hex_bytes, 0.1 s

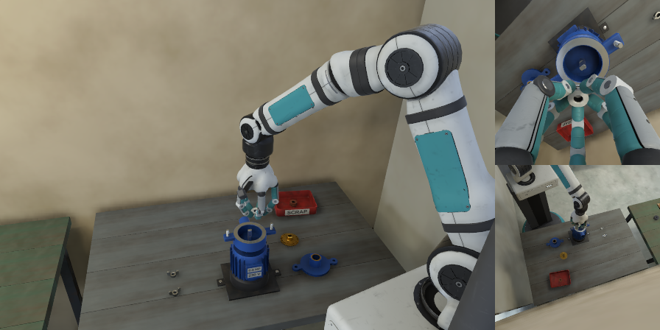R 29 649 838, 0 100 1, -23 -1 97, 23, tips 0 -18 147, 18 -6 146, 12 16 147, -11 17 147, -18 -5 147. Base. Camera 890, 0 52 86, 100 -1 0

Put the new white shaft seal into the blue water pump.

8467CF807800800800F2B800800800800800800800800800800800800800800800800800800
